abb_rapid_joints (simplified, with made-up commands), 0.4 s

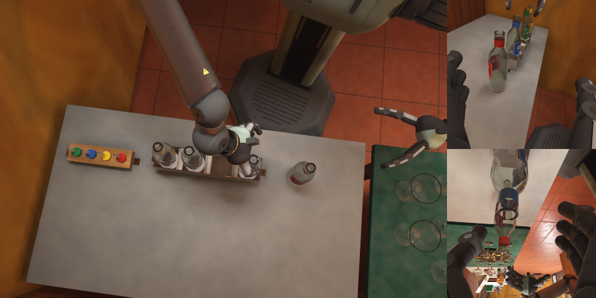R joints 120 23 -122 93 -45 45 -39, 523 -22 256, -22 39 -89, -86 -51 -1, 83, tips 0 -51 145, 23 49 147, 0 50 146, -23 50 147. L joints -41 39 55 132 -68 37 139, 343 287 255, 47 -85 -22, -86 -50 9, 126, tips 0 76 145, 23 -74 147, 0 -74 147, -23 -74 147. Torso joints 723. Base. Camera 718 -20 1169, -18 -8 -98, -41 91 0
T_ROB_R: MoveAbsJ [120.0,22.7,-122.5,93.5,-44.9,45.3,-38.5], v10, fine, tool0;
T_ROB_R: g_MoveTo 83.2;
T_ROB_R: Set_thumb [0.0,-51.3,144.7];
T_ROB_R: Set_index [23.0,49.3,146.5];
T_ROB_R: Set_middle [0.0,49.6,146.5];
T_ROB_R: Set_ring [-23.0,49.9,146.8];
T_ROB_L: MoveAbsJ [-41.4,38.7,55.2,132.2,-67.8,37.4,139.1], v10, fine, tool0;
T_ROB_L: g_MoveTo 126.1;
T_ROB_L: Set_thumb [0.0,75.7,144.9];
T_ROB_L: Set_index [23.0,-74.1,146.5];
T_ROB_L: Set_middle [0.0,-74.1,146.5];
T_ROB_L: Set_ring [-23.0,-74.1,146.5];
Set_torso [722.5];
Set_base [0.0,0.0,0.0];

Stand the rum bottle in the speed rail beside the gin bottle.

T_ROB_R: MoveAbsJ [121.2,2.7,-124.0,86.8,-45.2,42.2,-39.5], v300, fine, tool0;
T_ROB_R: g_MoveTo 83.9;
T_ROB_R: Set_thumb [0.0,-51.8,144.7];
T_ROB_R: Set_index [23.0,49.7,146.5];
T_ROB_R: Set_middle [0.0,50.0,146.5];
T_ROB_R: Set_ring [-23.0,50.3,146.8];
T_ROB_L: MoveAbsJ [-41.3,38.7,55.4,132.4,-67.8,37.4,139.5], v10, fine, tool0;
Set_torso [720.8];
Set_base [0.2,0.1,0.0];
